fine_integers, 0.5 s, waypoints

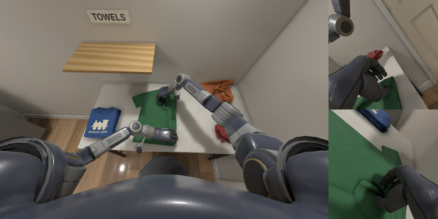R 559 4 25, 0 0 -100, 10 100 0, 29, tips 15 25 124, 21 69 125, 4 69 125, -13 68 122, -27 71 109. L 262 -44 26, -6 -50 -87, 10 86 -50, 26, tips 15 -26 125, 21 -67 125, 4 -67 125, -12 -67 122, -28 -69 110. Base. Head 0 60. Camera 100 0 695, 50 0 -87, 0 -100 0
55861,422,2527,-1503,-31374,40,2900,1498,2462,12392,2111,6868,12532,442,6856,12516,-1290,6832,12181,-2732,7111,10941,26248,-4390,2647,-1810,-29980,8054,2568,1517,-2647,12460,2075,-6727,12520,418,-6702,12544,-1220,-6655,12172,-2757,-6911,10950,0,0,0,-15,10456

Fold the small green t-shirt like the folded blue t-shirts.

55862,622,2727,-1295,-31390,-16,2866,1513,2385,12428,2108,6817,12523,460,6912,12478,-1287,6840,12178,-2749,7075,10922,26248,-3990,2847,-1812,-29980,8055,2534,1515,-2678,12449,2077,-6680,12524,403,-6620,12542,-1262,-6589,12171,-2738,-6916,10955,13,-11,1,-28,10436
